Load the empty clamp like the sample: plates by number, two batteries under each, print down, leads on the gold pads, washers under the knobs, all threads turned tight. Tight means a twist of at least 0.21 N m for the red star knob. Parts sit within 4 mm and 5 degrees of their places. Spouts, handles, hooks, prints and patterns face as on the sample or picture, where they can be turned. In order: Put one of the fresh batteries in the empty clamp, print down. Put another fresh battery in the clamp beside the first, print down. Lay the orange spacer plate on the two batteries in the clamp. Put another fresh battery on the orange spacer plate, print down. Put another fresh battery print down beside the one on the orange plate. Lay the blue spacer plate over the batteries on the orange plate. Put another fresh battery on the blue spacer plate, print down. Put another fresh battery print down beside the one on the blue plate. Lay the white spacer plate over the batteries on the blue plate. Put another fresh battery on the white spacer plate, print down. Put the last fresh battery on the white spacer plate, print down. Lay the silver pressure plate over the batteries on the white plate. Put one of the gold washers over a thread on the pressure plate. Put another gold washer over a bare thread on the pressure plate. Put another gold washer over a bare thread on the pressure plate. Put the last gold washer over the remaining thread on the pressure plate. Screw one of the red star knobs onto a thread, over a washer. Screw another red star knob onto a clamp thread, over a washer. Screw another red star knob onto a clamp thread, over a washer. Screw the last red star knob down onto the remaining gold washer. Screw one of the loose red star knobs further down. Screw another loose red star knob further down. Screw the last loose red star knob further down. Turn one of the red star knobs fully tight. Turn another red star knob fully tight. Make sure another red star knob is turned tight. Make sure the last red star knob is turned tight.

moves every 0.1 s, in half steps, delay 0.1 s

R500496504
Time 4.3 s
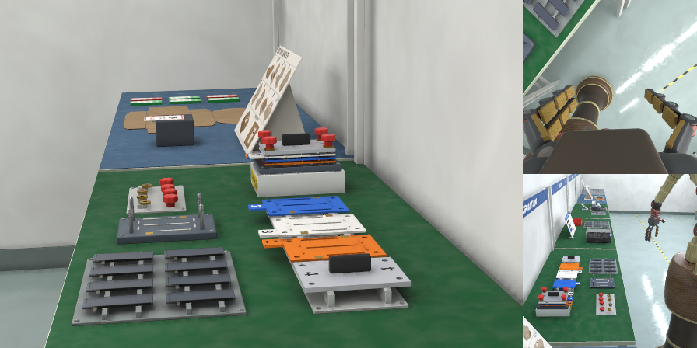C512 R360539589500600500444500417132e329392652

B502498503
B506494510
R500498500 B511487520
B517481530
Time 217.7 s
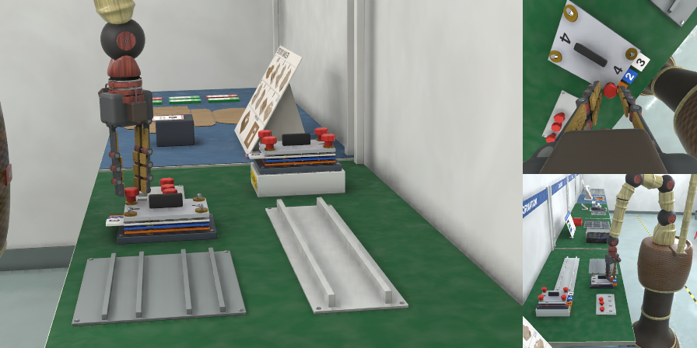C512 R438590666499600501431500428037e408421654

R498498498500384500500
R500498498500384500500
R498496498500384500500
R498496498500384498500
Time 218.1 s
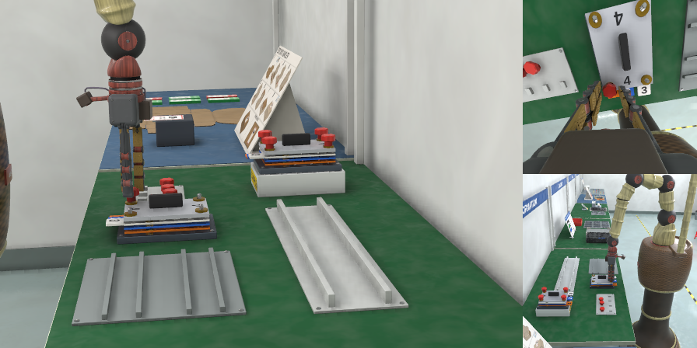C512 R437590666499600500507500400037e408422654

R498496498500384498500
R498498498500384500500
R500498498500384500500
R498498498500384500500
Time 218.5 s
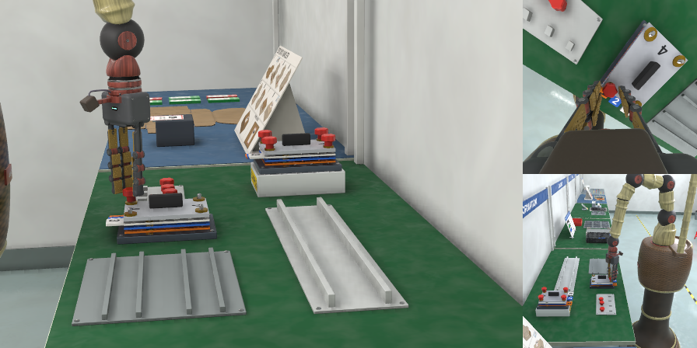C512 R437590666500600499578500437037e408421654

R498496498500384500500
R498496498500384500500
R498496498500384500500
R498498498500384500500
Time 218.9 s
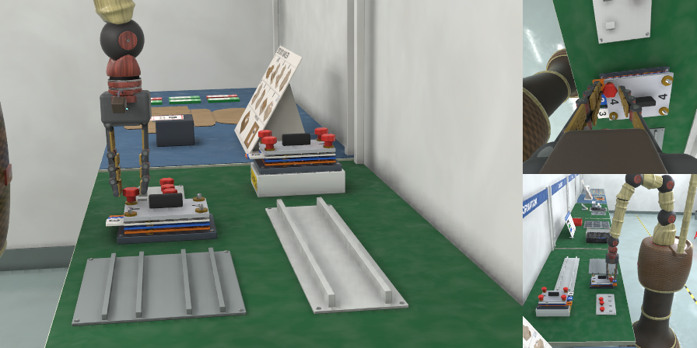C512 R438590666500600499599500515037e409421655

R498498498500384498500
R498498498500384498500
R498496498500384500500
R498496498500384500500
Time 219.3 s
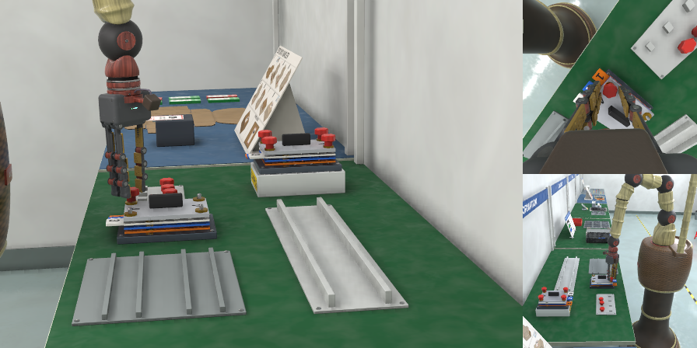C512 R438590666501600499556500583037e410420655

R498496498500392500482
R498498498500432500500
hold
hold
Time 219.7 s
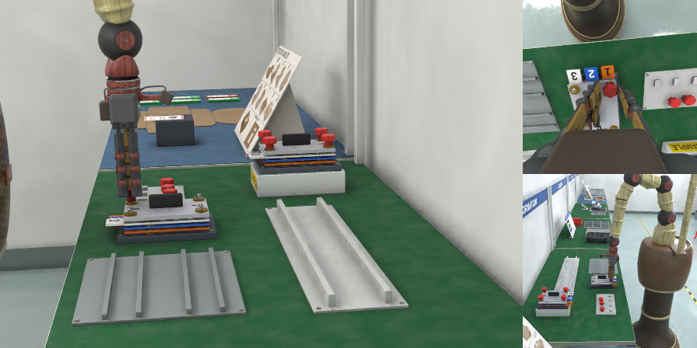C512 R438590666501600500490500599037e411420655

R498496498
hold
hold
hold
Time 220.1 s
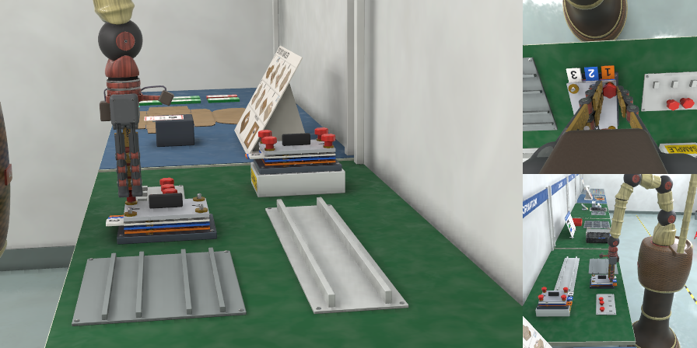C512 R438590666501600500489500599029e411420655

hold
R498496496500546500500
R498496496500592500500
R498496496500616500500
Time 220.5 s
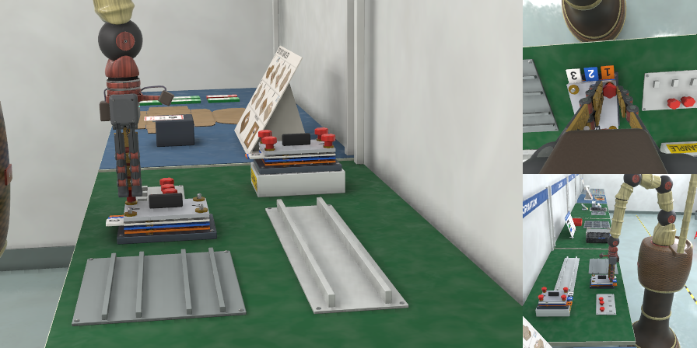C512 R438590666501600500499500600029e411420655

R498496496500618500500
R498496496500618500500
R498496496500618500500
R496496496500618500500
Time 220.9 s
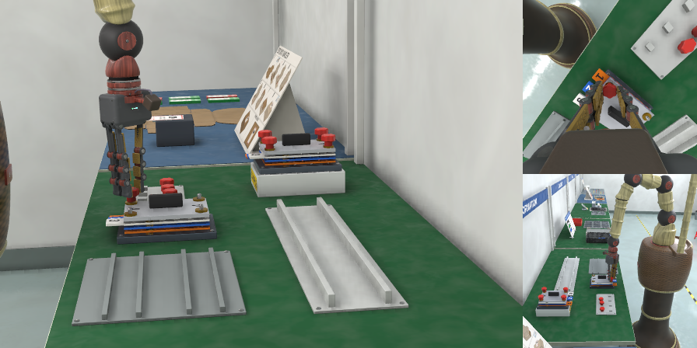C512 R438590666501600499572500569029e410420655

R496496496500618500500
R496496496500618500500
R496496496500618500500
R496496498500618500500
